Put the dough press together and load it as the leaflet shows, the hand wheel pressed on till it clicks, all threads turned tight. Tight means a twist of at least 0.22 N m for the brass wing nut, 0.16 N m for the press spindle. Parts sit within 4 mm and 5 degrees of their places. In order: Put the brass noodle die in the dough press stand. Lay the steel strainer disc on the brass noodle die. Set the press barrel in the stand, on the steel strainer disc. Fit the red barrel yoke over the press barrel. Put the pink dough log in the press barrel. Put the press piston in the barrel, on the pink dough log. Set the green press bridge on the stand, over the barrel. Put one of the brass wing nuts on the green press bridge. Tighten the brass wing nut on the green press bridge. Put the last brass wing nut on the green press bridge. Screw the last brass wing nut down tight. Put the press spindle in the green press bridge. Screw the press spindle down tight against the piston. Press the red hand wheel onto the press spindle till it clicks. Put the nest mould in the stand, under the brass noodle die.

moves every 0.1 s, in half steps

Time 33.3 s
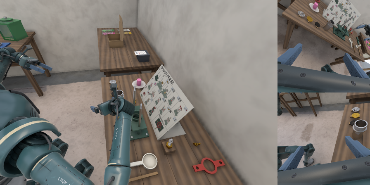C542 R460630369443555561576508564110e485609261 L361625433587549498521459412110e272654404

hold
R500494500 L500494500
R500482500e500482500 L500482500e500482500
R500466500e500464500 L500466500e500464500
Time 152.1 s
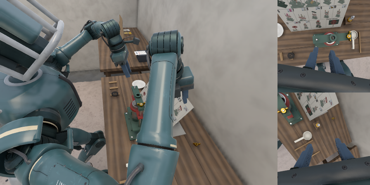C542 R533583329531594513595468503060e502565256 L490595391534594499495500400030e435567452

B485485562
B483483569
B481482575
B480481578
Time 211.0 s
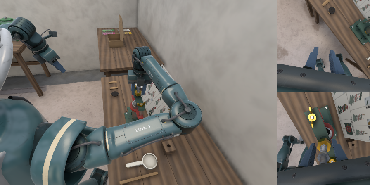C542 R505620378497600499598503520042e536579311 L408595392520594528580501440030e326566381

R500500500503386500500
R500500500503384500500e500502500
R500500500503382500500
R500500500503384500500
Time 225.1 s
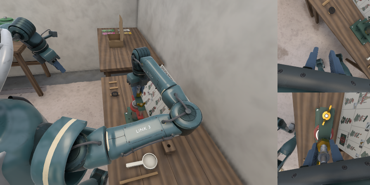C542 R505621378499600501589501545030e536580311 L408595392520594528580501440030e326567381

R498500499495610504500e498488499
R498500499495610504500
R498500499495610504500
R497500498496610505500
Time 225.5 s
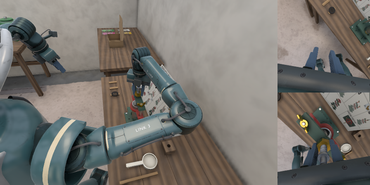C542 R505621378499600500597501477030e536578311 L408595392520594528580501440030e326566381

R497500498496610505500
R497500498496610505500
R497500498496612505500e500494497
R496500499496612505500
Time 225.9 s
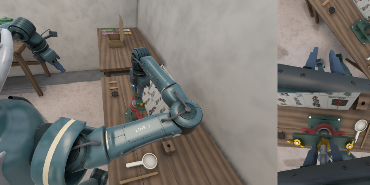C542 R505621378500600500543500410030e536578311 L408595392520594528580501440030e326567381

R496500499496610505500
R496500499496610505500
R496500499498612503500e500494497
R496500499498606503500
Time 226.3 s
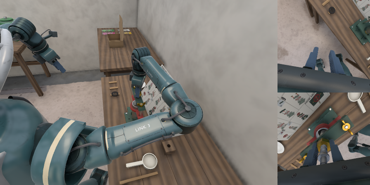C542 R505621378499600499465499406030e536577311 L408595392520594528580501440030e326567381

R496500499499588504500
R497500500499566504500
R497500500499538504500
hold
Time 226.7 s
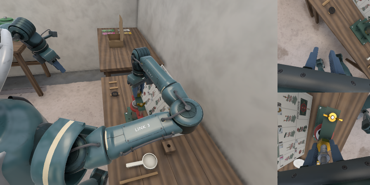C542 R505621378500600499425499434030e536576311 L408595392520594528580501440030e326567381

hold
hold
R497500500499500504512
hold
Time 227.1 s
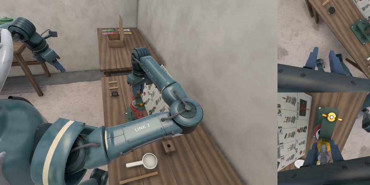C542 R505621378499600499424499435035e536576311 L408595392520594528580501440030e326567381

hold
hold
R500500500500474500500
R500500500500430500500
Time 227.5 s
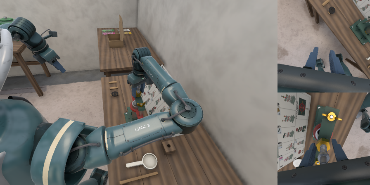C542 R505621378498600499425498433042e536577311 L408595392520594528580501440030e326567381

R500500500503398500500e499498502
R500500500503384500500
R500498500503384500500
R500500500503384500500
